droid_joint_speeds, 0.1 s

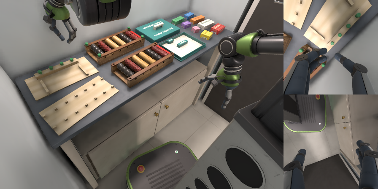R joints -6 -31 92 0 -89 0, 176 -211 804, 21 2 -98, 97 10 21, 126, tips 0 -75 146, 12 74 147, -12 74 147. L joints 5 17 69 -32 -61 -124, 610 315 945, -1 0 -100, 63 78 -1, 18, tips 0 18 146, 12 -17 146, -12 -17 147. Torso joints 835. Base. Camera -121 314 1350, 57 -31 -76, -43 -90 5

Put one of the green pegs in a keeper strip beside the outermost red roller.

[0.00, 0.00, 0.00, 0.00, 0.00, 0.00, 0.00, 0.000, 0.000, 0.000, 0.000, 0.000, 0.000, 0.000, 0.000, 0.000, 0.02, -0.01, 0.03, 0.05, 0.03, -0.09, 0.85, 0.000, 0.000, 0.000, 0.000, 0.000, 0.000, 0.000, 0.000, 0.000, 0.000, 0.000, 0.000, 0.00]
